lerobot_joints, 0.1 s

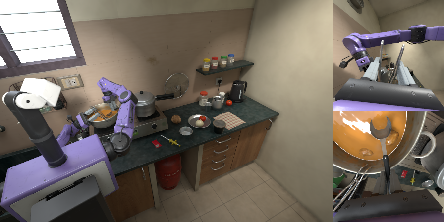R joints 118 37 55 58 72 126 -50, 585 -366 312, -20 -7 -98, 32 -95 0, 14. L joints 48 -2 129 75 -26 -48 79, 490 -224 392, -10 -91 40, -93 -6 -37, 49. Torso joints 815. Base. Camera -543 -139 974, 71 -45 -55, -56 -83 -5
{"right_j1.pos": 118.2, "right_j2.pos": 37.1, "right_j3.pos": 54.9, "right_j4.pos": 57.6, "right_j5.pos": 72.0, "right_j6.pos": 125.5, "right_j7.pos": -49.9, "right_grip.pos": 15, "left_j1.pos": 47.9, "left_j2.pos": -1.9, "left_j3.pos": 129.4, "left_j4.pos": 75.4, "left_j5.pos": -26.1, "left_j6.pos": -47.8, "left_j7.pos": 79.2, "left_grip.pos": 52, "t1.pos": 815.4, "forward.pos": 0.0, "left.pos": 0.0, "turn_left.pos": 0.0}

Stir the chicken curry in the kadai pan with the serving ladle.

{"right_j1.pos": 122.4, "right_j2.pos": 38.1, "right_j3.pos": 52.1, "right_j4.pos": 65.7, "right_j5.pos": 70.6, "right_j6.pos": 127.9, "right_j7.pos": -57.6, "right_grip.pos": 0, "left_j1.pos": 48.1, "left_j2.pos": -1.8, "left_j3.pos": 129.4, "left_j4.pos": 75.3, "left_j5.pos": -26.1, "left_j6.pos": -48.1, "left_j7.pos": 79.2, "left_grip.pos": 42, "t1.pos": 815.4, "forward.pos": 0.0, "left.pos": 0.0, "turn_left.pos": 0.0}
